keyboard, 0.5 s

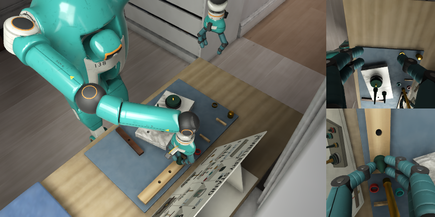R 43 928 526, -7 100 6, -73 -9 67, 14, tips 0 -16 146, 12 15 147, -12 15 147. L 183 758 947, 0 100 0, 74 0 -68, 59, tips 0 39 145, 12 -38 146, -12 -38 147. Base. Camera 980, -2 77 64, 100 2 0

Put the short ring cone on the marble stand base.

R> a2 r23 w3 x14 thumb 0 21 -10 index 0 -16 -7 middle 0 -18 -7
